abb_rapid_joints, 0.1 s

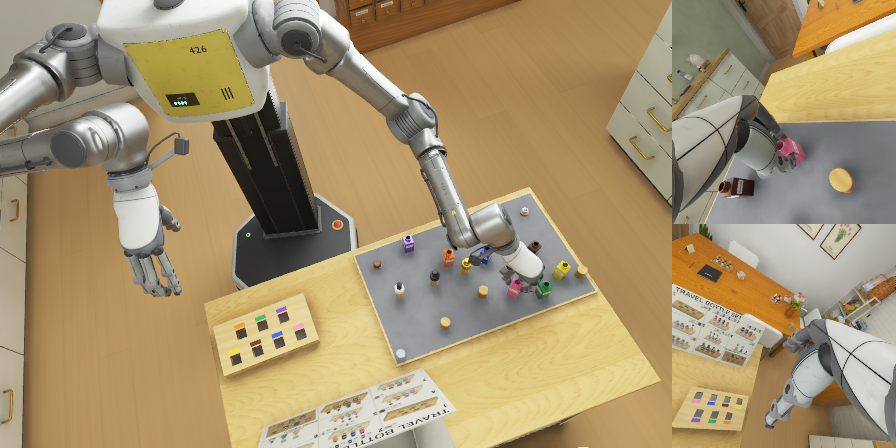R joints 99 42 -65 104 -109 94 -99, 562 11 548, 0 0 -100, 100 0 0, 104, tips 9 -10 133, 25 112 135, 7 113 135, -11 113 131. L joints 0 38 5 77 10 -56 51, 487 699 58, 0 0 -100, -61 -79 0, 11, tips 15 -31 134, 16 -68 135, 7 -48 78, -11 -43 69. Torso joints 874. Base. Camera 951 365 1253, -51 -9 -86, 5 99 -13
T_ROB_R: MoveAbsJ [99.3,41.9,-64.8,103.9,-108.9,93.9,-98.8], vmax, fine, tool0;
T_ROB_R: g_MoveTo 103.7;
T_ROB_R: Set_thumb [8.8,-10.0,133.1];
T_ROB_R: Set_index [24.9,112.2,134.9];
T_ROB_R: Set_middle [6.5,112.7,135.3];
T_ROB_R: Set_ring [-11.4,113.1,131.4];
T_ROB_L: MoveAbsJ [-0.2,38.1,4.8,76.9,10.2,-56.2,51.0], vmax, fine, tool0;
T_ROB_L: g_MoveTo 11.0;
T_ROB_L: Set_thumb [15.3,-30.7,134.1];
T_ROB_L: Set_index [16.4,-68.1,135.2];
T_ROB_L: Set_middle [6.7,-47.8,78.1];
T_ROB_L: Set_ring [-10.9,-43.5,69.1];
Set_torso [874.4];
Set_base [0.0,0.0,0.0];

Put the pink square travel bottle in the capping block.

T_ROB_L: MoveAbsJ [-0.3,38.3,4.9,77.4,10.4,-56.6,50.9], vmax, fine, tool0;
T_ROB_L: g_MoveTo 0.0;
T_ROB_L: Set_thumb [16.3,-45.7,130.1];
T_ROB_L: Set_index [18.4,-54.8,131.4];
T_ROB_L: Set_middle [6.7,-47.7,75.1];
T_ROB_L: Set_ring [-10.9,-43.5,66.1];
Set_base [0.2,-0.1,0.0];
